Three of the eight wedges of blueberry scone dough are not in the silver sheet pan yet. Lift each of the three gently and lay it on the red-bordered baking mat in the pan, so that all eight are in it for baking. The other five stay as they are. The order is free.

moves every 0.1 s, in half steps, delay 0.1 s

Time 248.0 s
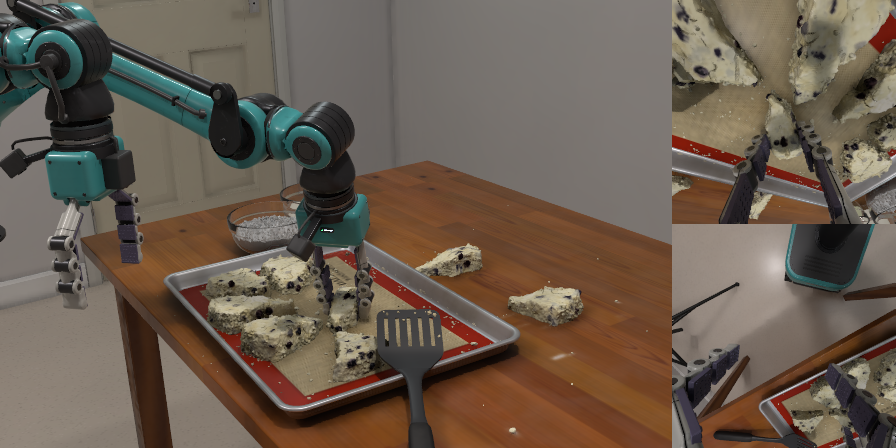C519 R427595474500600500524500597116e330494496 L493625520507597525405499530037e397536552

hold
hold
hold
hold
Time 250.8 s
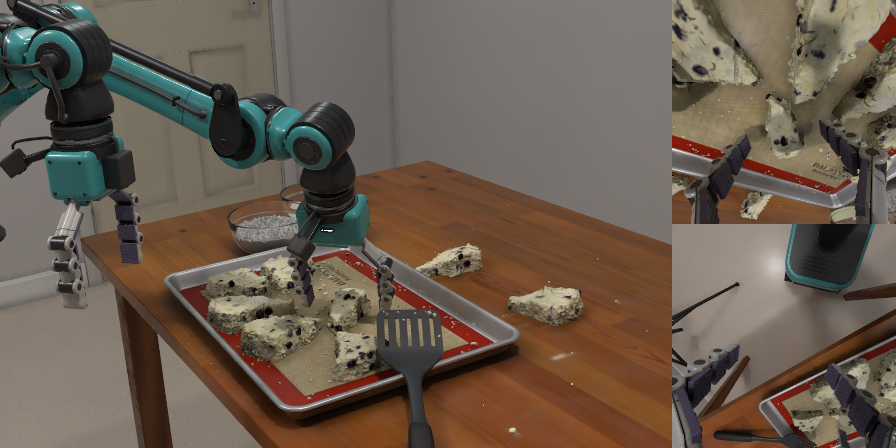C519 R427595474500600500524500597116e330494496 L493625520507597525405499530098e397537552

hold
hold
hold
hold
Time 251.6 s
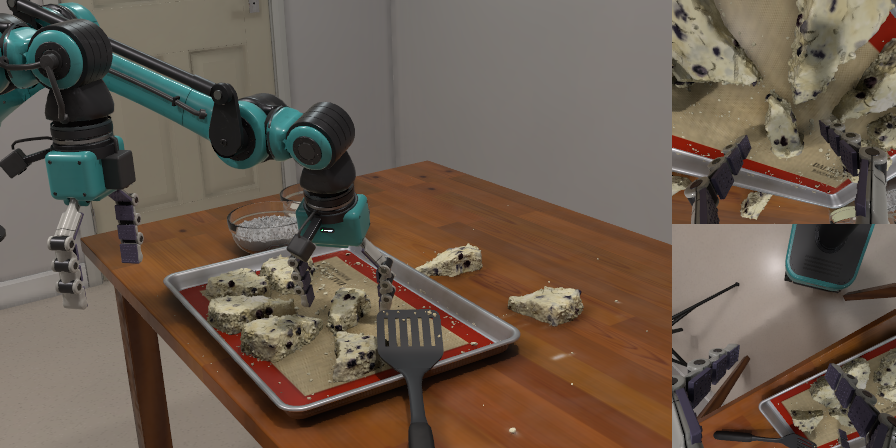C519 R427595474500600500524500597116e330494496 L493625521507597525405499530098e397537552

hold
hold
hold
hold
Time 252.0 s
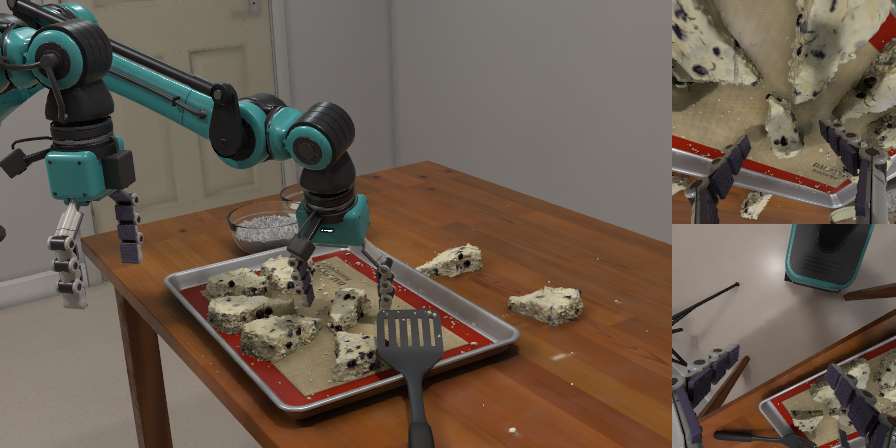C519 R427595474500600500524500597116e330494496 L493625521507597525405499530098e397537552

hold
hold
hold
hold
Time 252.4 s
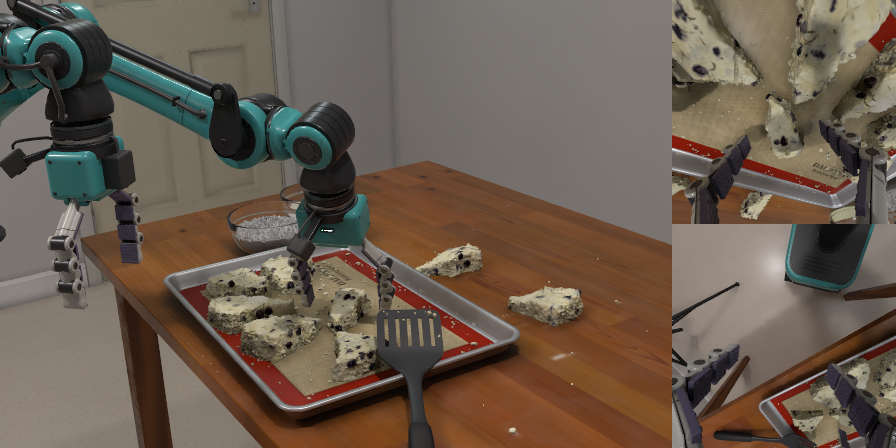C519 R427595474500600500524500597116e330494496 L493625521507597525405499530098e397537552

hold
hold
hold
hold
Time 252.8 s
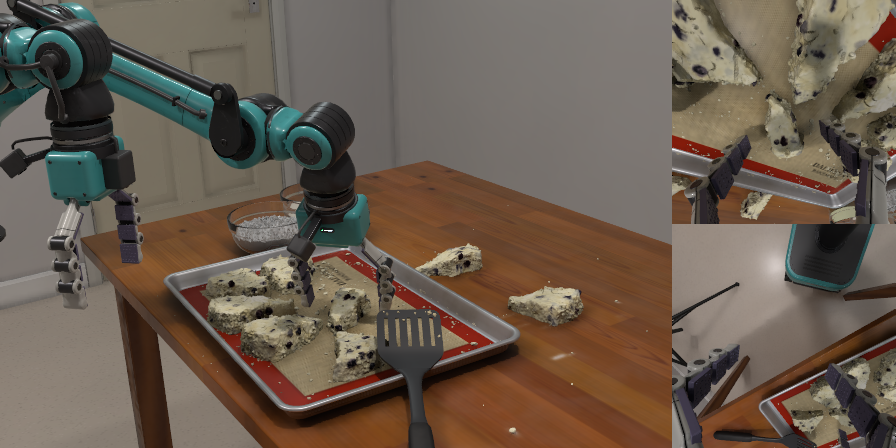C519 R427595474500600500524500597116e330494496 L493625521507597525405499530098e397537552

hold
hold
hold
hold
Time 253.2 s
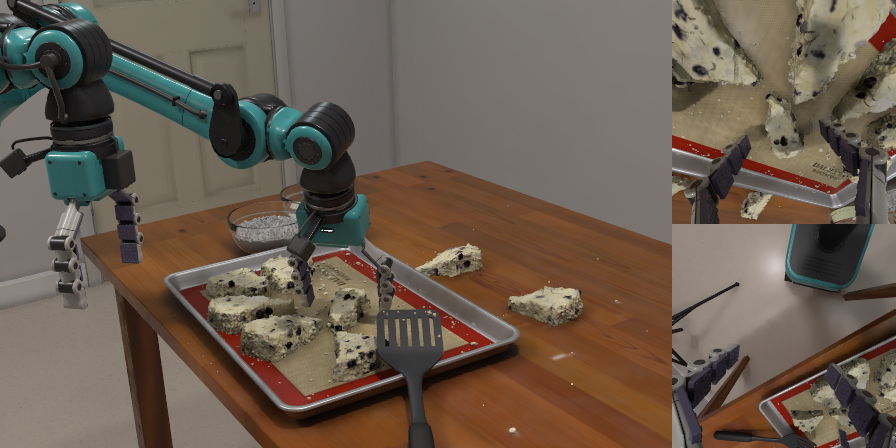C519 R427595474500600500524500597116e330494496 L493625521507597525405499530098e397537552

hold
hold
hold
hold
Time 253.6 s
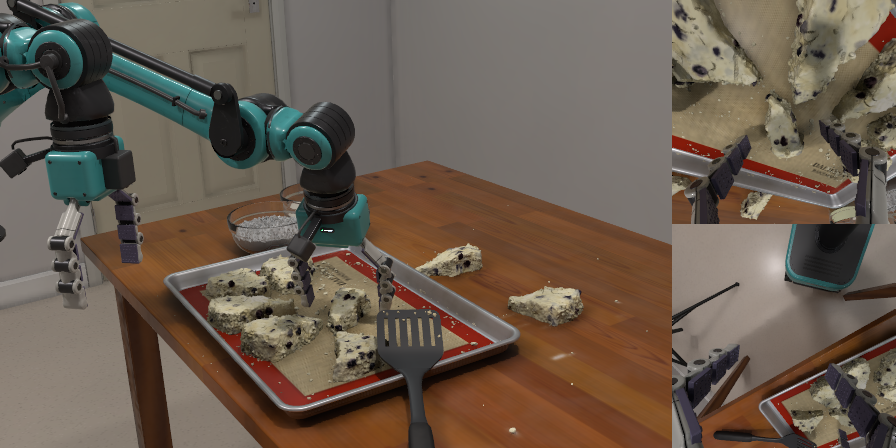C519 R427595474500600500524500597116e330494496 L493625521507597525405499530098e397537552

hold
hold
hold
hold
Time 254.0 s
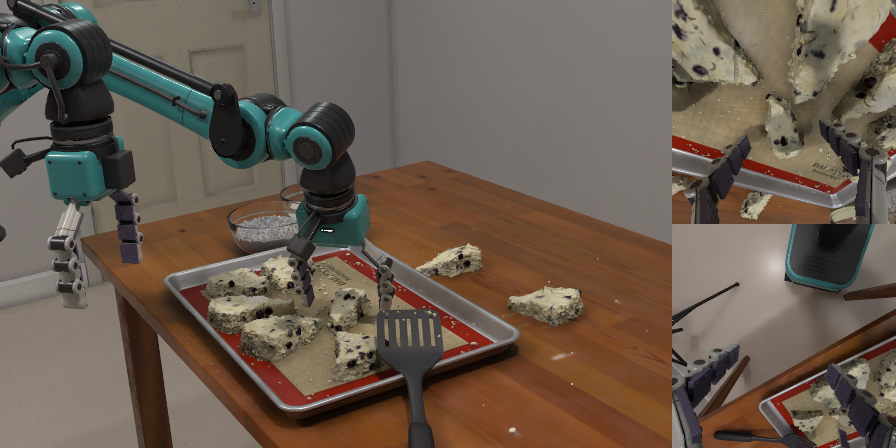C519 R427595474500600500524500597116e330494496 L493625521507597525405499530098e397537552

hold
hold
hold
hold
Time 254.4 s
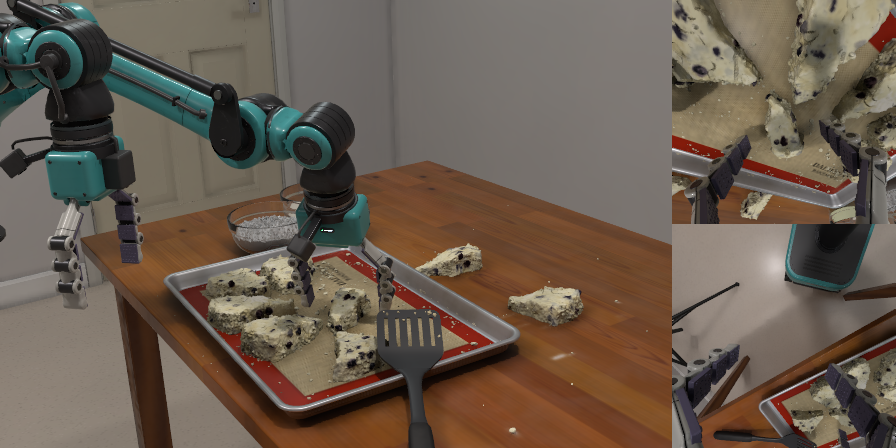C519 R427595474500600500524500597116e330494496 L493625521507597525405499530098e397537552

hold
hold
hold
hold
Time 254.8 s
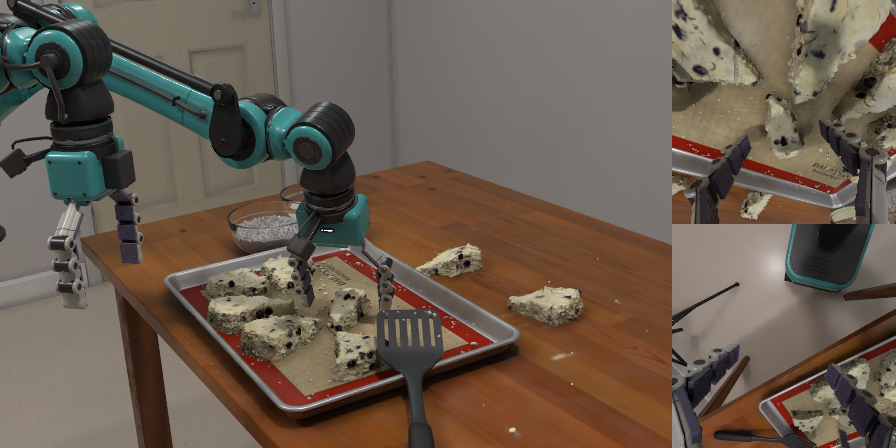C519 R427595474500600500524500597116e330494496 L493625521507597525405499530098e397537552

hold
hold
hold
hold
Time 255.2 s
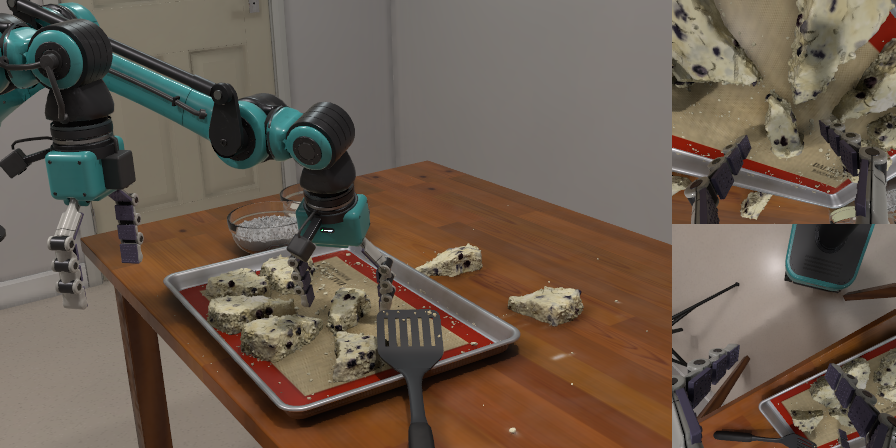C519 R427595474500600500524500597116e330494496 L493625521507597525405499530098e397537552

hold
hold
hold
hold
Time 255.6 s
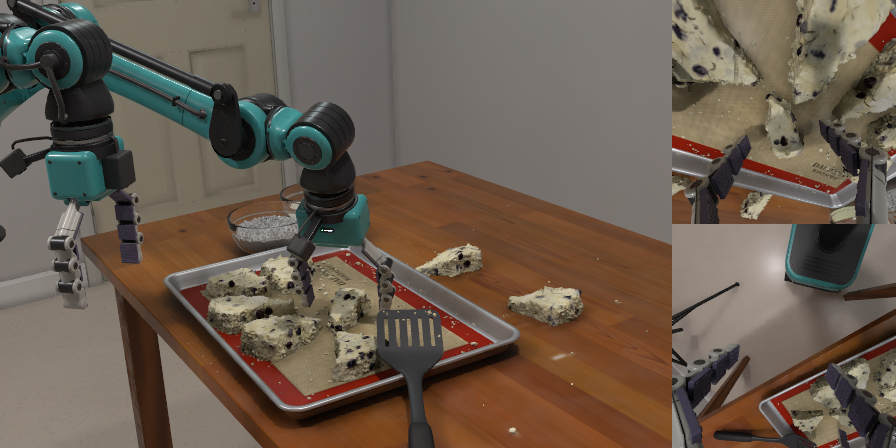C519 R427595474500600500524500597116e330494496 L493625521507597525405499530098e397537552

hold
hold
hold
hold
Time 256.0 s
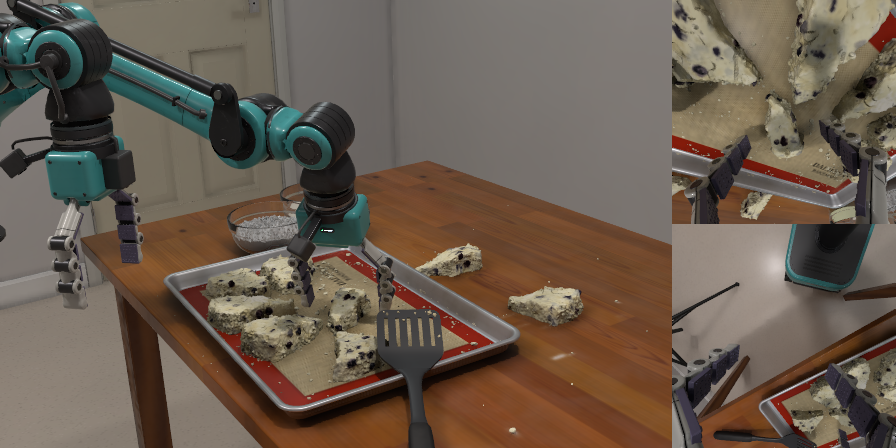C519 R427595474500600500524500597116e330494496 L493625521507597525405499530098e397537552

hold
hold
hold
hold
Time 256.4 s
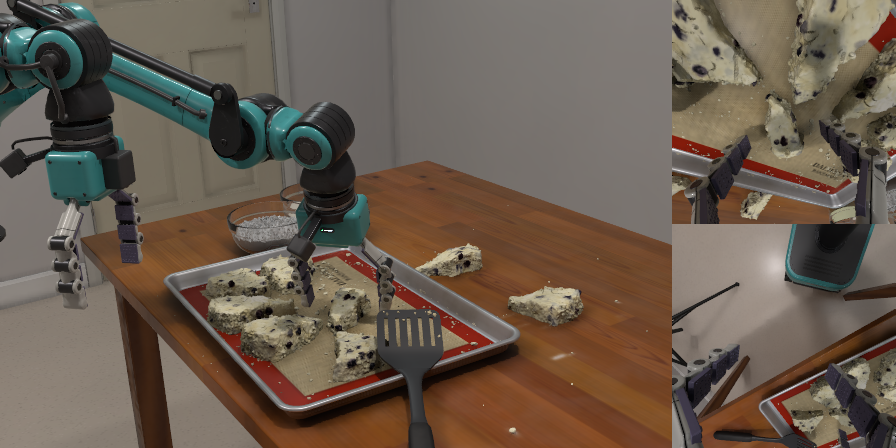C519 R427595474500600500524500597116e330494496 L493625521507597525405499530098e397537552

hold
hold
hold
hold
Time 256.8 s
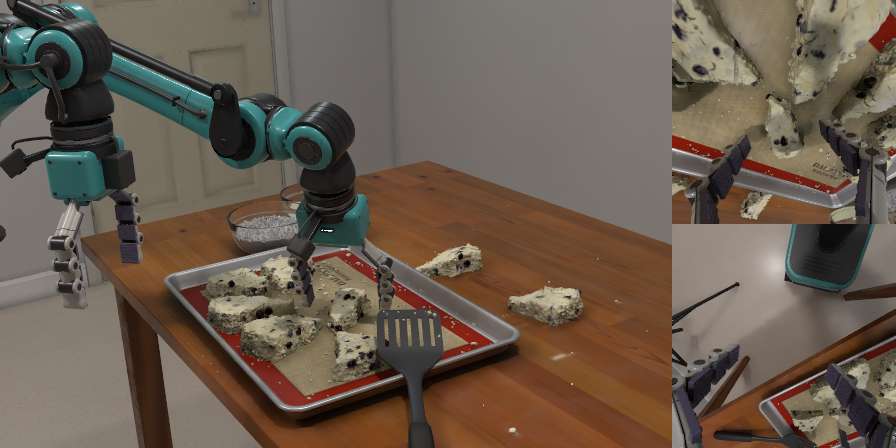C519 R427595474500600500524500597116e330494496 L493625521507597525405499530098e397537552

hold
hold
hold
hold
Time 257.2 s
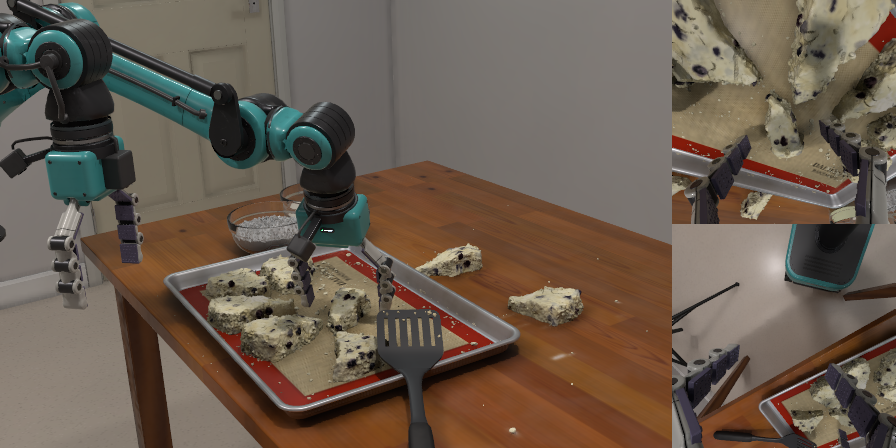C519 R427595474500600500524500597116e330494496 L493625521507597525405499530098e397537552

hold
hold
hold
hold
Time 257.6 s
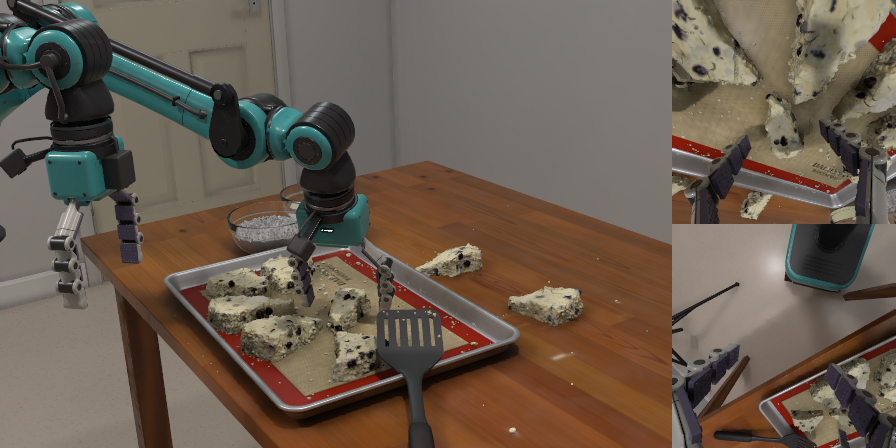C519 R427595474500600500524500597116e330494496 L493625521507597525405499530098e397537552

hold
hold
hold
hold
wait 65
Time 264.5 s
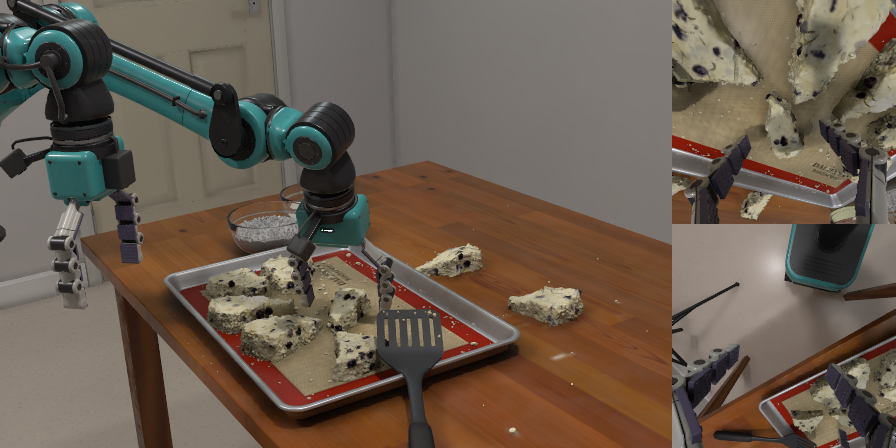C519 R427595474500600500524500597116e330494496 L493625521507597525405499530098e397537552

hold
hold
hold
hold
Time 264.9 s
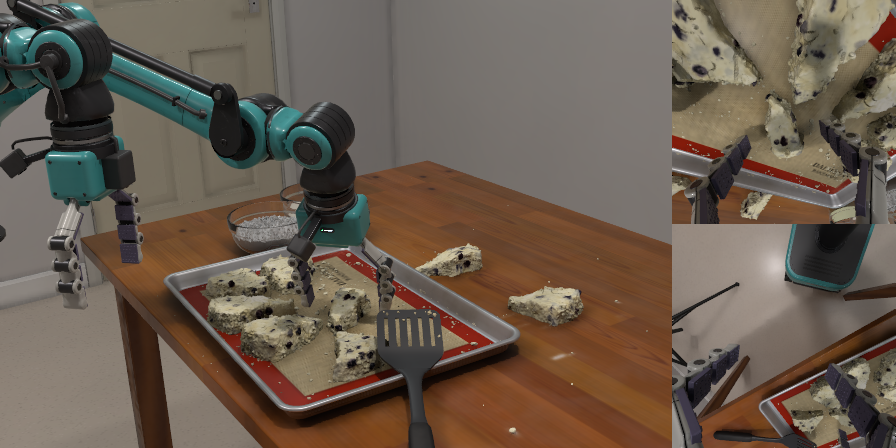C519 R427595474500600500524500597116e330494496 L493625521507597525405499530098e397537552

hold
hold
hold
hold
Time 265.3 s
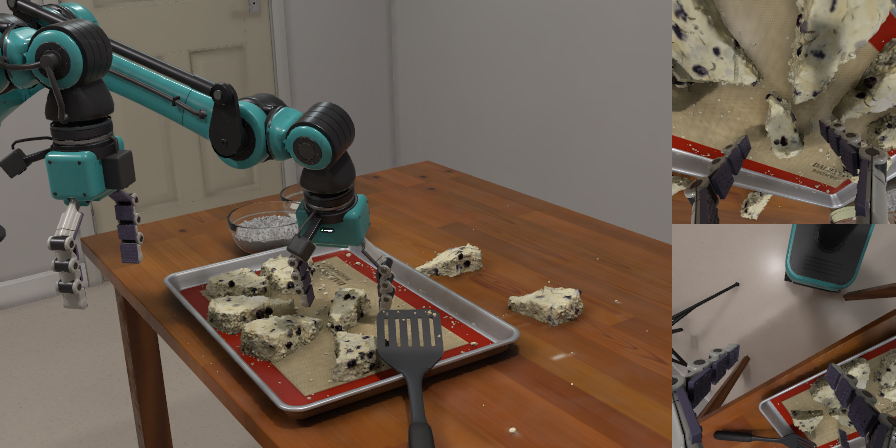C519 R427595474500600500524500597116e330494496 L493625521507597525405499530098e397537552

hold
hold
hold
hold
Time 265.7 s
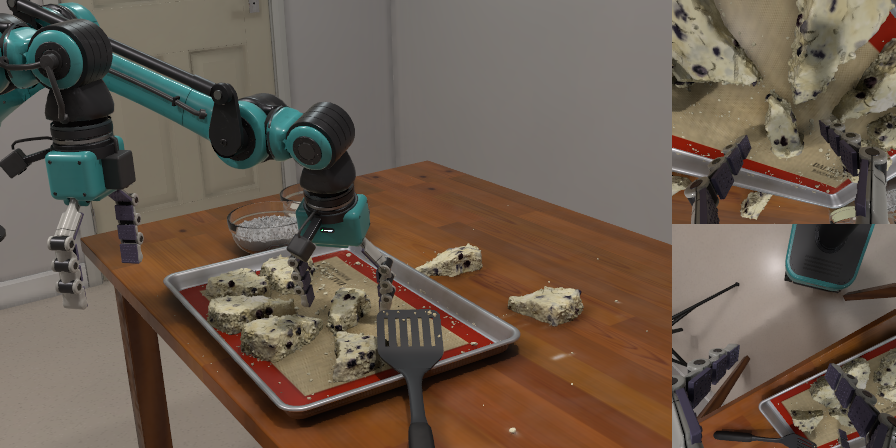C519 R427595474500600500524500597116e330494496 L493625521507597525405499530098e397537552

hold
hold
hold
hold
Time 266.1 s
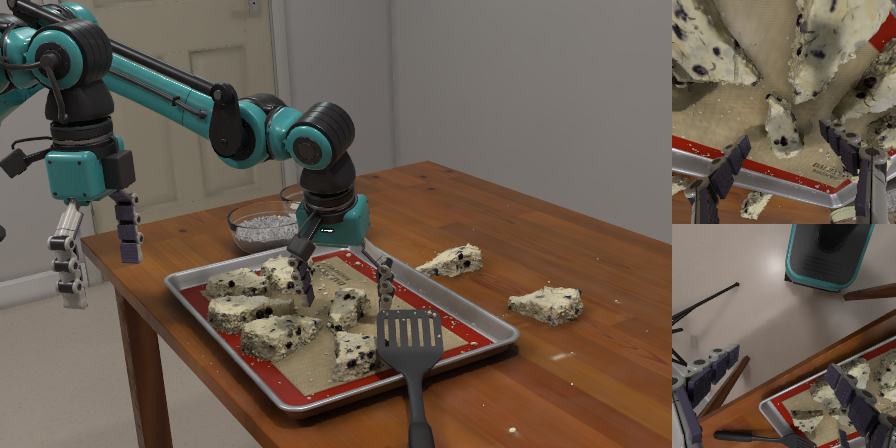C519 R427595474500600500524500597116e330494496 L493625521507597525405499530098e397537552

hold
hold
hold
hold
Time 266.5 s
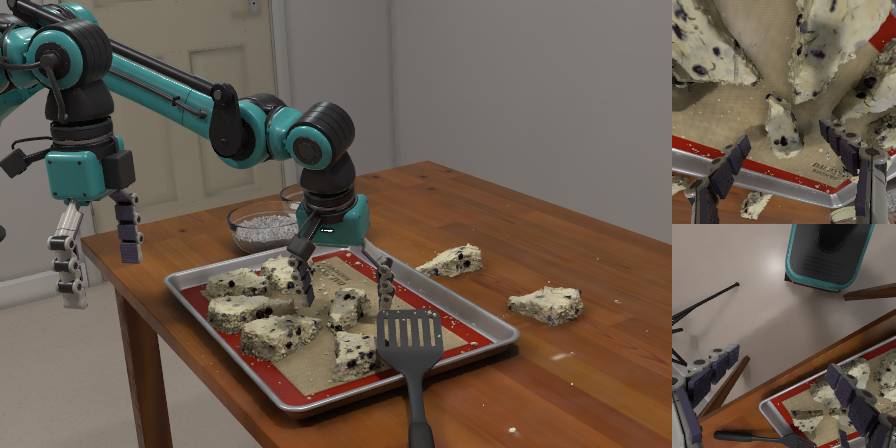C519 R427595474500600500524500597116e330494496 L493625521507597525405499530098e397537552

hold
hold
hold
hold
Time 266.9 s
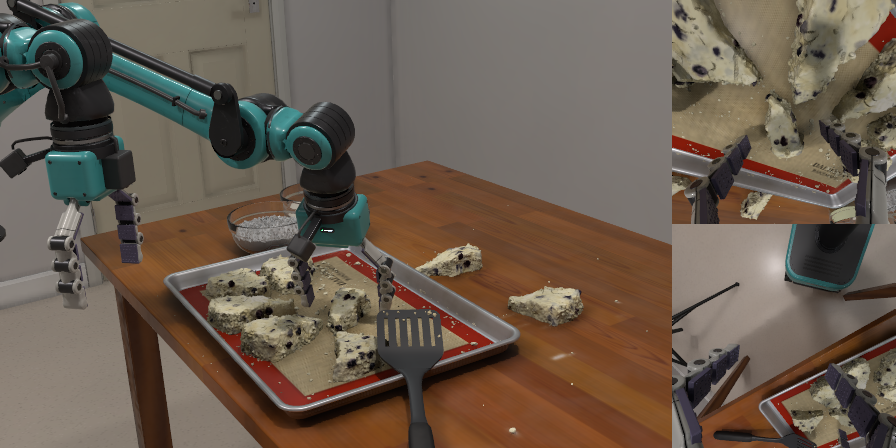C519 R427595474500600500524500597116e330494496 L493625521507597525405499530098e397537552

hold
hold
hold
hold
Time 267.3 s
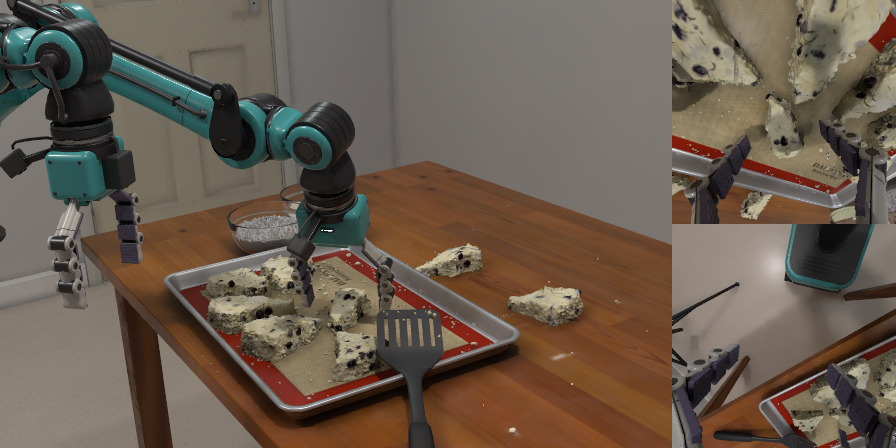C519 R427595474500600500524500597116e330494496 L493625521507597525405499530098e397537552

hold
hold
hold
hold
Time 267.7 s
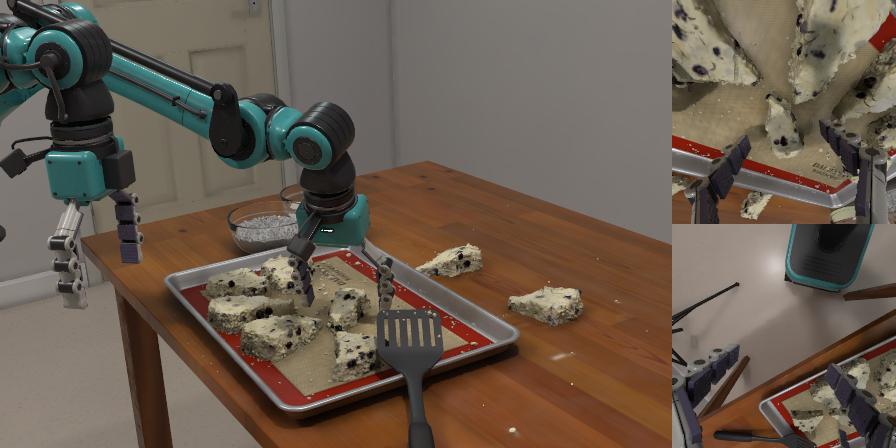C519 R427595474500600500524500597116e330494496 L493625521507597525405499530098e397537552

hold
hold
hold
hold
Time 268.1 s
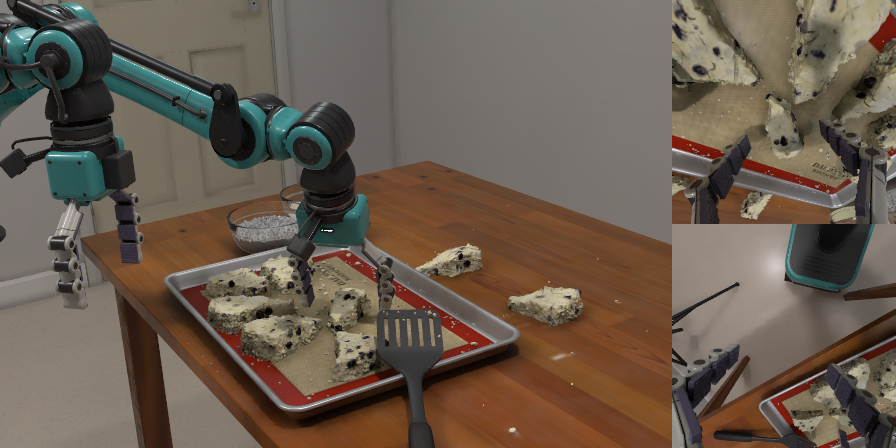C519 R427595474500600500524500597116e330494496 L493625521507597525405499530098e397537552

hold
hold
hold
hold
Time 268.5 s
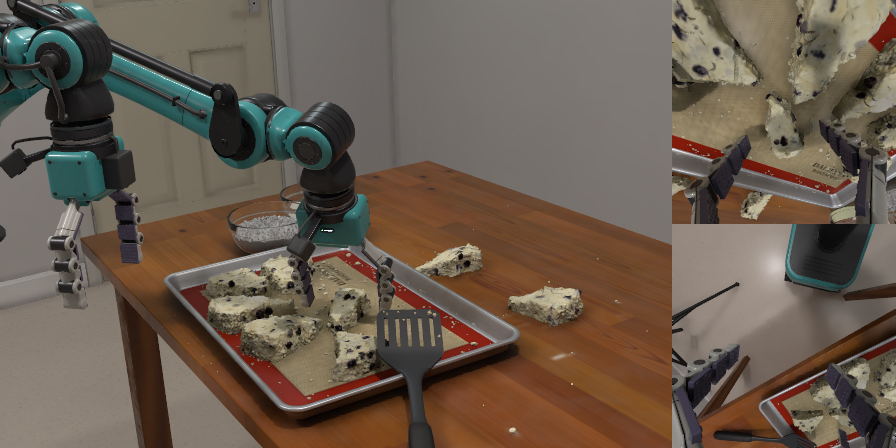C519 R427595474500600500524500597116e330494496 L493625521507597525405499530098e397537552

hold
hold
hold
hold
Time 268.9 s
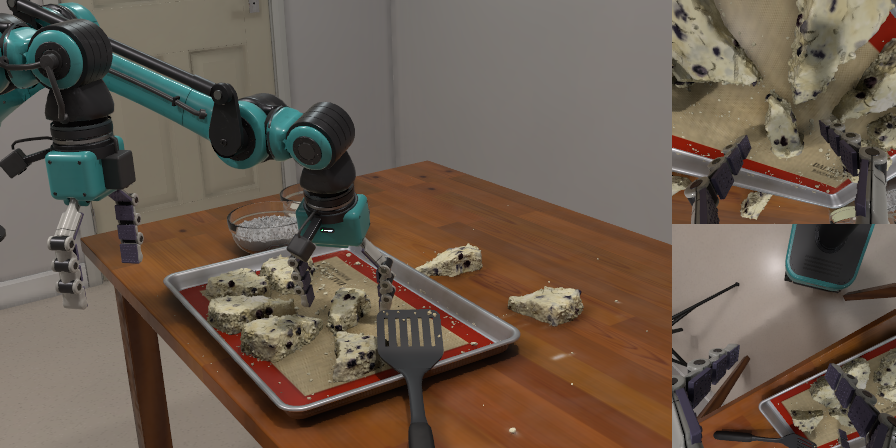C519 R427595474500600500524500597116e330494496 L493625521507597525405499530098e397537552

hold
hold
hold
hold
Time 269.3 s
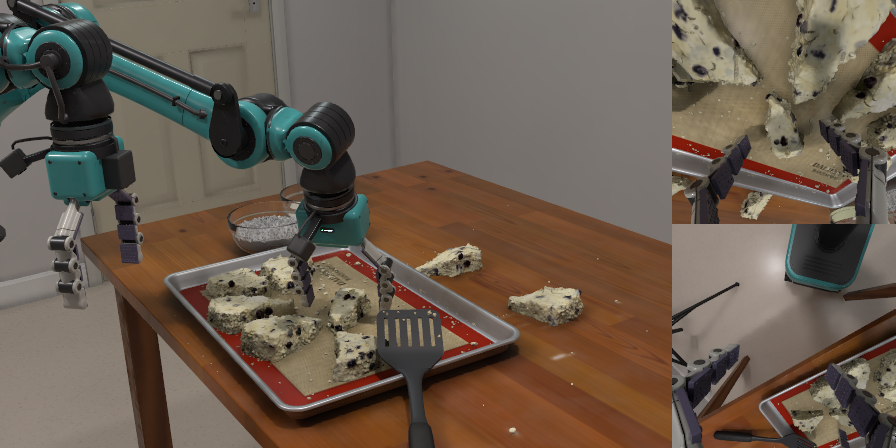C519 R427595474500600500524500597116e330494496 L493625521507597525405499530098e397537552

hold
hold
hold
hold
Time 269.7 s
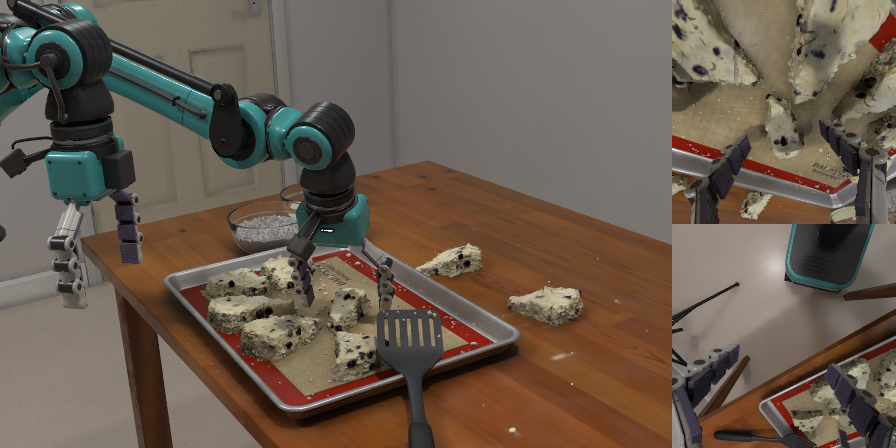C519 R427595474500600500524500597116e330494496 L493625521507597525405499530098e397537552

hold
hold
L499474502500500500482
L501452504499502498500
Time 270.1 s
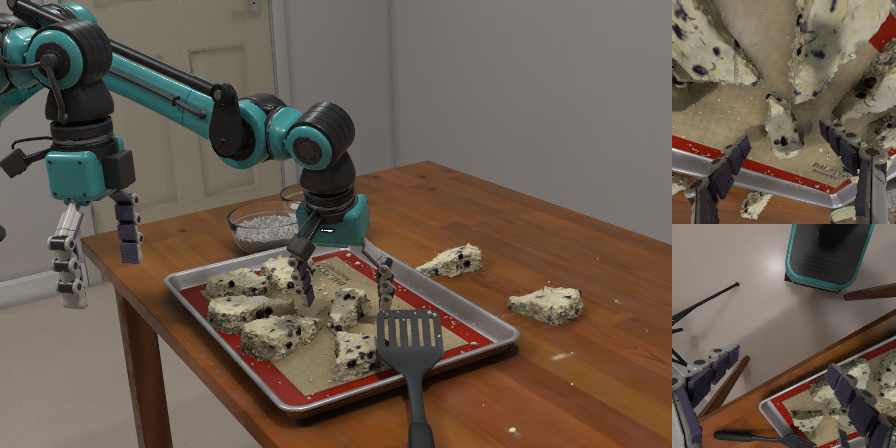C519 R427595474500600500524500597116e330494496 L493624521507597525405499530098e397536552

L512428513501512498500
L529420527503524497500
L551436548505534496500
L569460566505540496500
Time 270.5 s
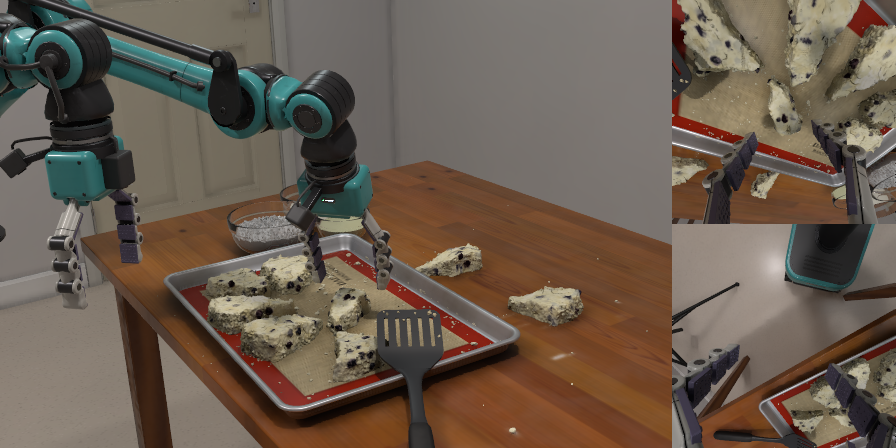C519 R427595474500600500524500597116e330494496 L497613524511596525408500540080e395533555

L582482576505544496500
L585492580507546496500
L587494579507546494500
L585496580506546492500
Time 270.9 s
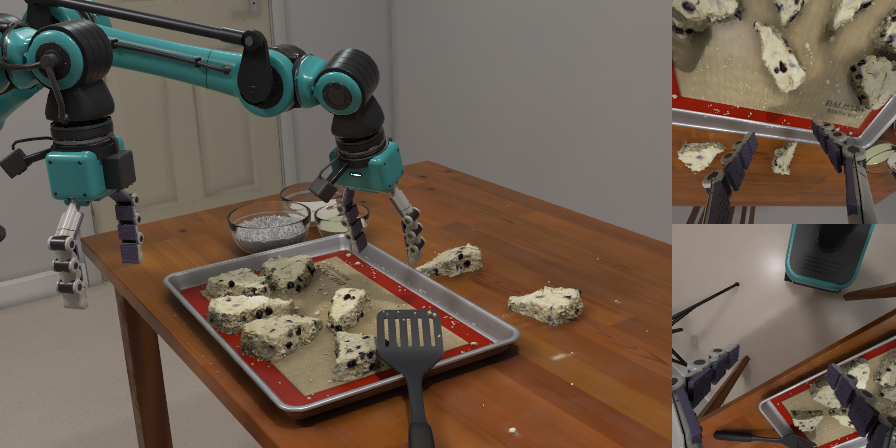C519 R427595474500600500524500597116e330494496 L511611537519595524422499563080e400536560

L588496581504546493500
L585498580504546493500
L582502576504544493500
L574506568504540493500
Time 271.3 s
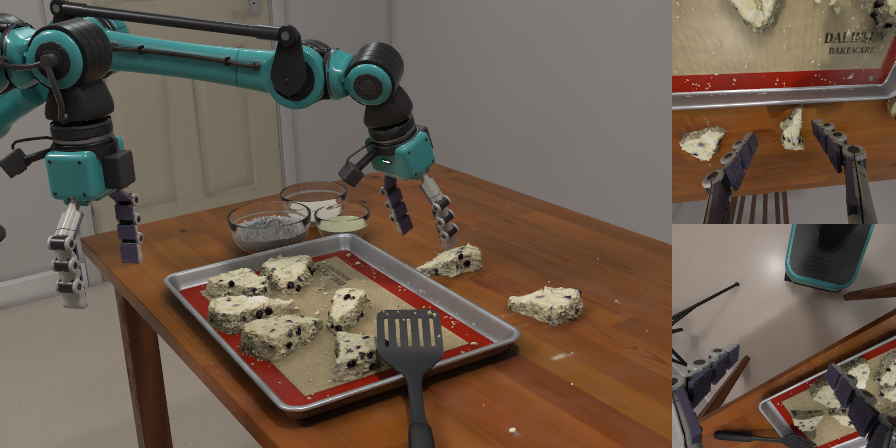C519 R427595474500600500524500597116e330494496 L526611550528594520442500581080e405542566

L560510556502530493500
L545512541501520496500
L526508526
hold
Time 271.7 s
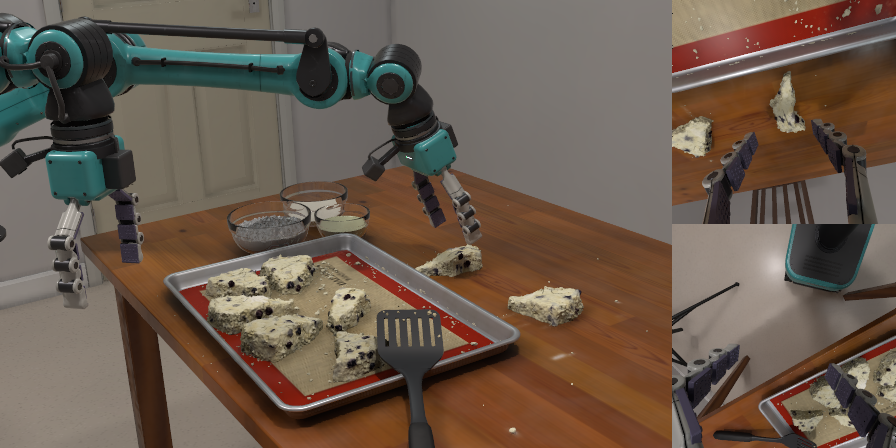C519 R427595474500600500524500597116e330494496 L534613558533593517453500589080e408547570

hold
hold
hold
hold
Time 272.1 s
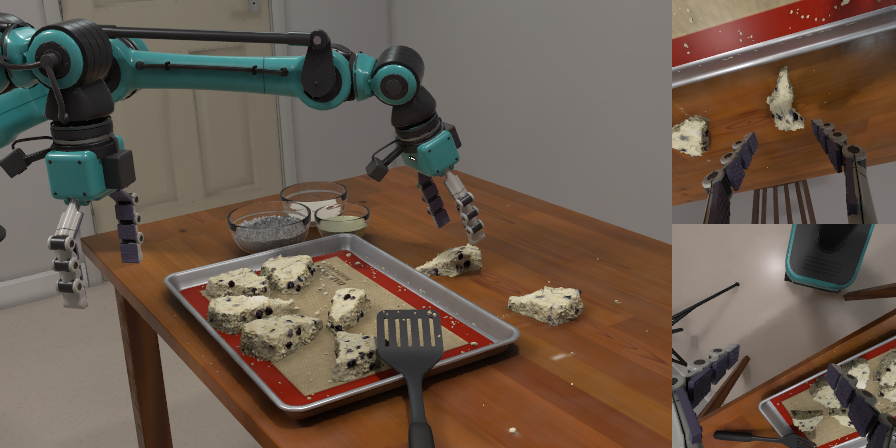C519 R427595474500600500524500597116e330494496 L535613559533593517454500589080e409549571

L498496499
L497496497
hold
L498496499
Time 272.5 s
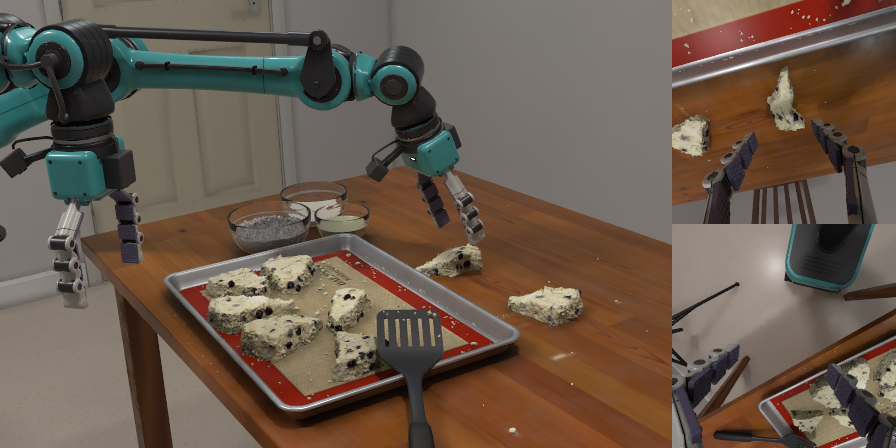C519 R427595474500600500524500597116e330494496 L535613559533593517454500589080e409549570

hold
hold
hold
hold
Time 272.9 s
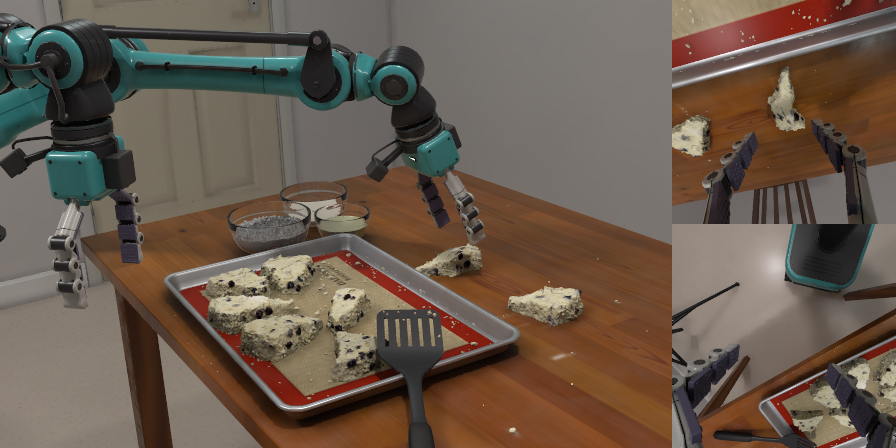C519 R427595474500600500524500597116e330494496 L535613559533593517454500589080e409549570

hold
hold
hold
hold
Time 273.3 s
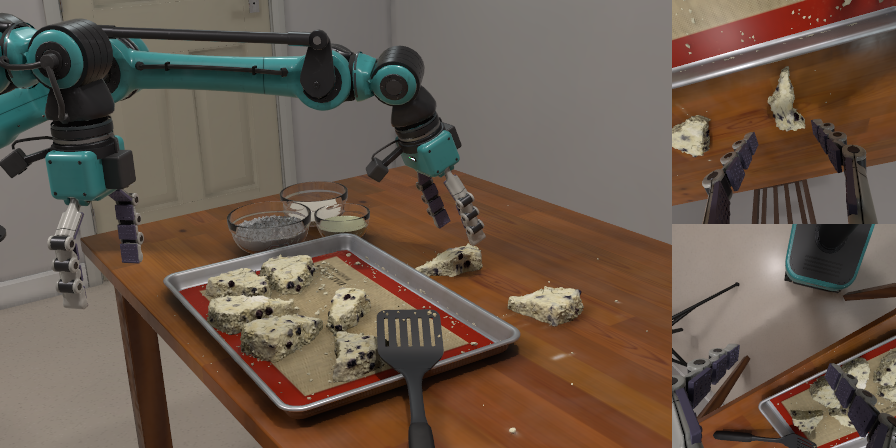C519 R427595474500600500524500597116e330494496 L535613559533593517454500589080e409549570

hold
hold
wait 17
L498500501
L498514501
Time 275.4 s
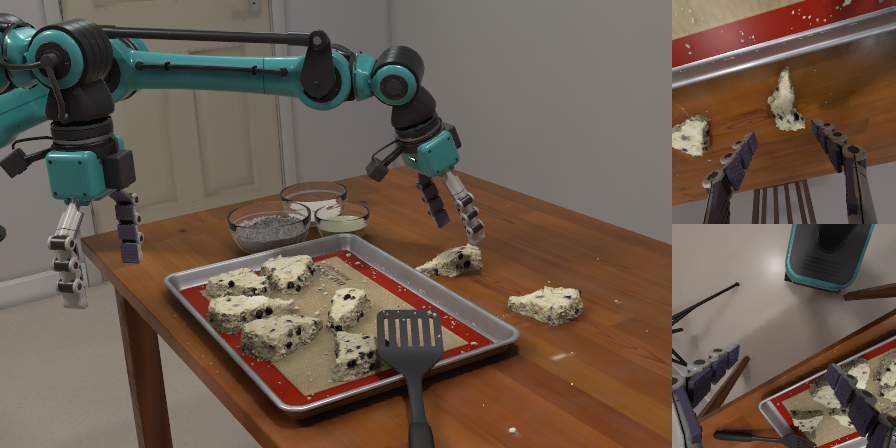C519 R427595474500600500524500597116e330494496 L535613559533593517454500589080e409549570

L497532503
L497548503
L497556503
L497552503
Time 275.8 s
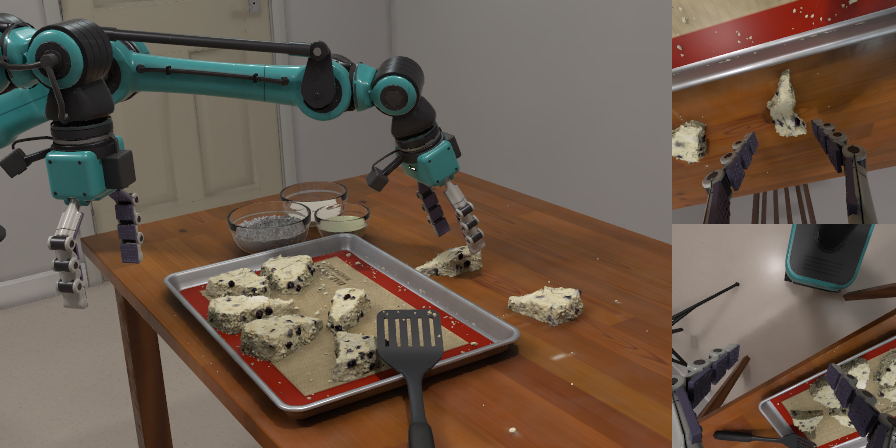C519 R427595474500600500524500597116e330494496 L535619559533593517454500589080e409550571

L497542503
L499524502
L498510501
hold
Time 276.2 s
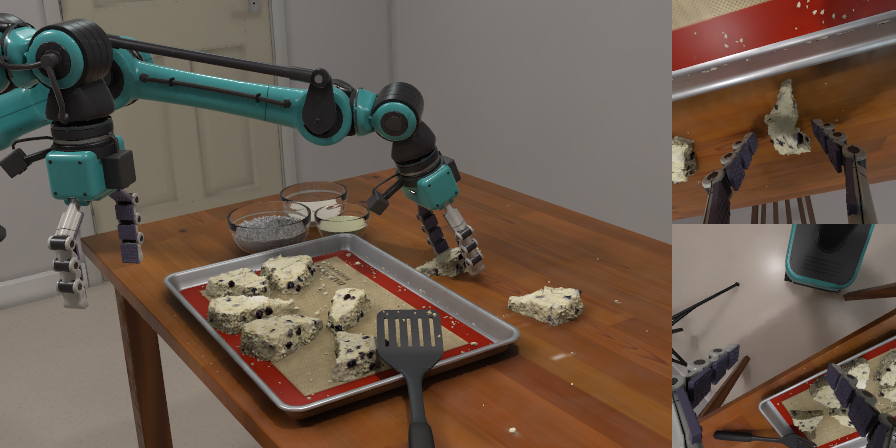C519 R427595474500600500524500597116e330494496 L535626559533593517454500589080e410551571

hold
hold
hold
hold
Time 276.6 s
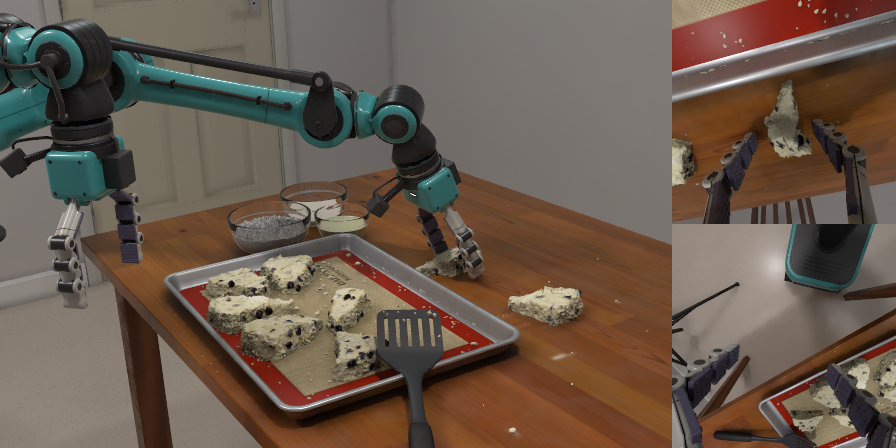C519 R427595474500600500524500597116e330494496 L535627559533593517454500589080e410552571

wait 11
L498496501500500500460
L498496501500500500460
L498496501500500500460
L498496501499500498460
L498496501499500498463
hold
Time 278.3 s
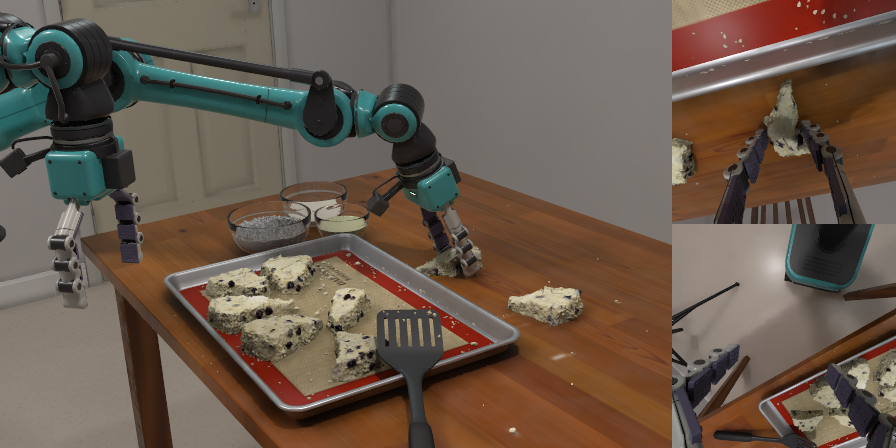C519 R427595474500600500524500597116e330494496 L535626559533593517454500589033e410551571

L499500498500500500500
L499488498
L498468499
L496442499
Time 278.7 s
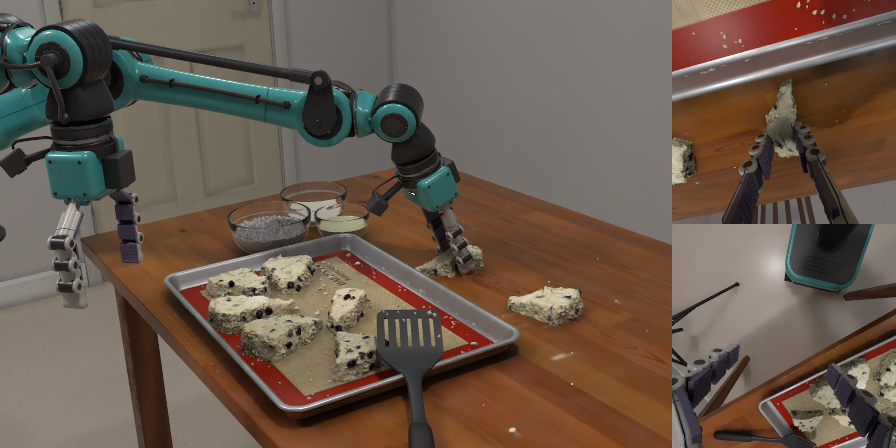C519 R427595474500600500524500597116e330494496 L535626559533593517454500589027e410551570

L487418498499496498500
L465416487499492498500
L434426473500490500500
L406450462500490500500
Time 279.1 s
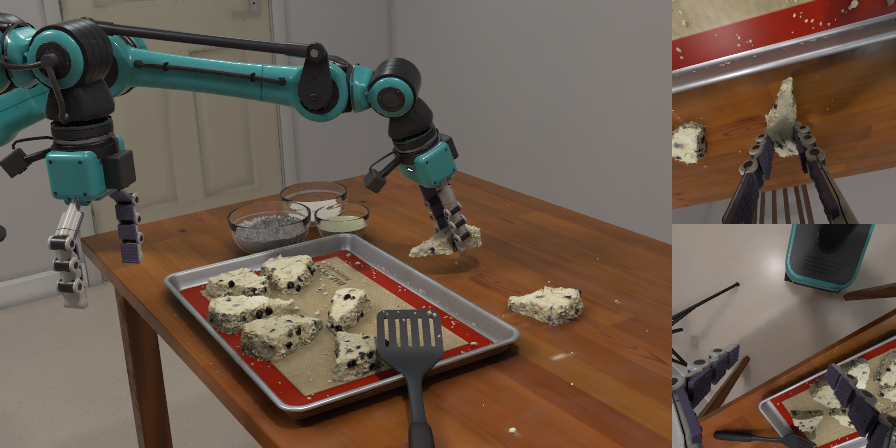C519 R427595474500600500524500597116e330494496 L532614558533593518452501587026e406541570

L387472455502488499500
L381488453500488500500
L378496452501488502500
L383510454501488502500
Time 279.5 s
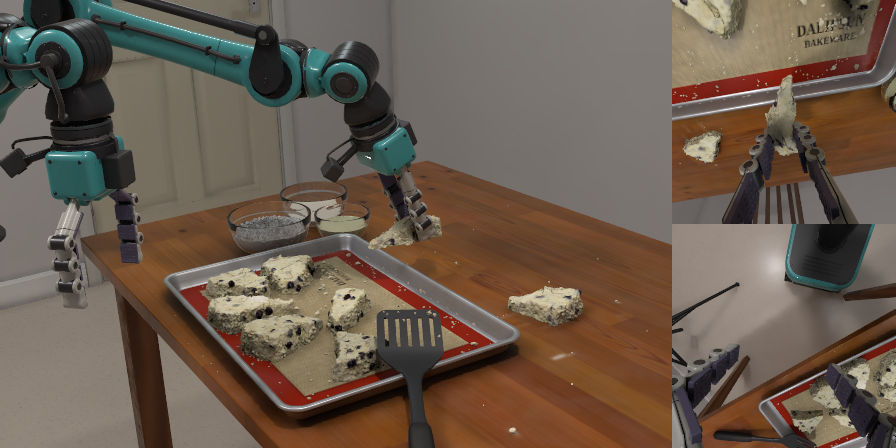C519 R427595474500600500524500597116e330494496 L514610550533592520446501584026e393523568

L392528456501488502500
L418550467501490502500
L448566479501492502500
L474568491501494502500
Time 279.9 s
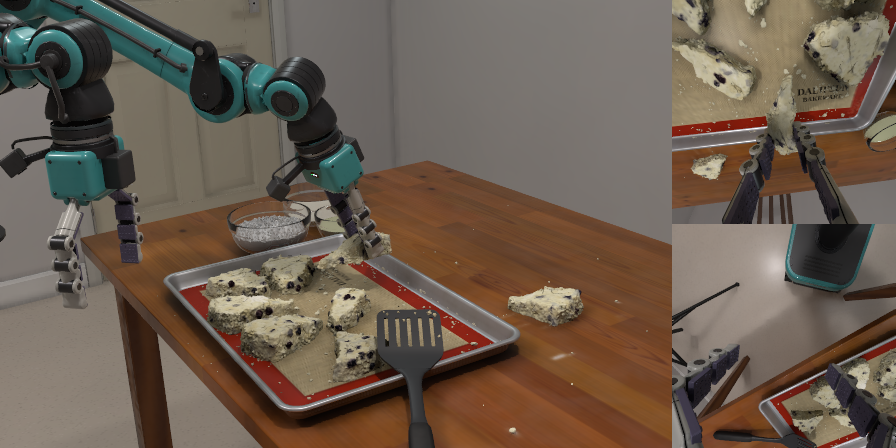C519 R427595474500600500524500597116e331494496 L497615543531592522441501581026e387517565

L491558496
L496536499
L498514501
hold
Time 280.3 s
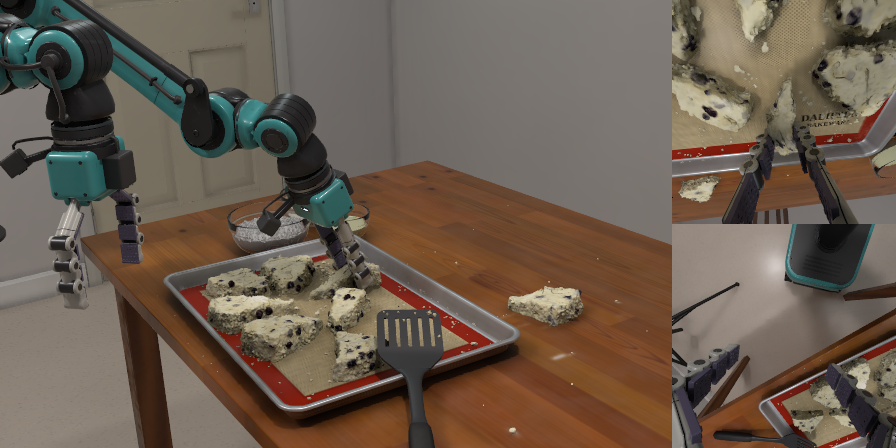C519 R427595474500600500524500597116e330494496 L496625543531592523439500579026e389520563

hold
hold
hold
L499498502
hold
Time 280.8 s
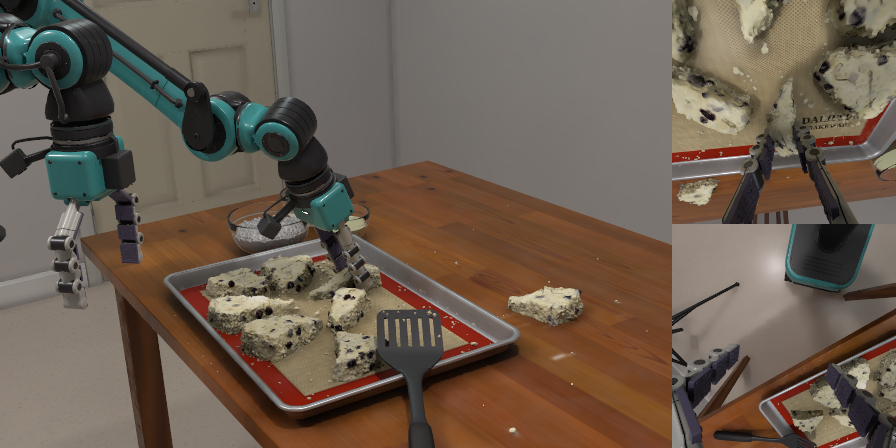C519 R427595474500600500524500597116e330494496 L496625543530592523439500579026e389520563

hold
hold
hold
hold
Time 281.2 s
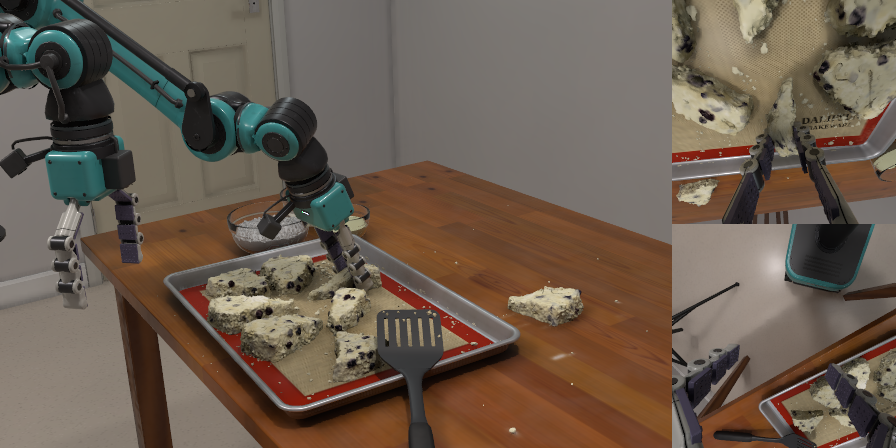C519 R427595474500600500524500597116e330494496 L496625543530592523439500579026e389520563

hold
hold
hold
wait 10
L501496502500500500540
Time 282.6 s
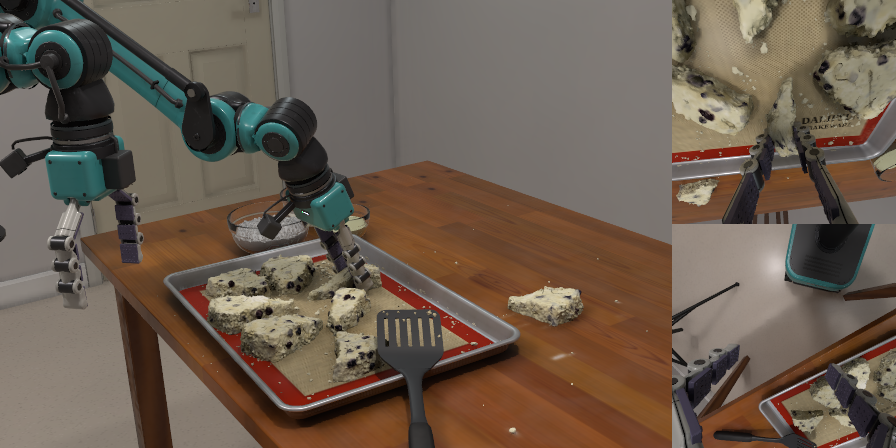C519 R427595474500600500524500597116e330494496 L496625543530592523439500579026e389520563

L501496502500500500540
L499496502500500500540
L498498501500500500540
L498498501500500500532
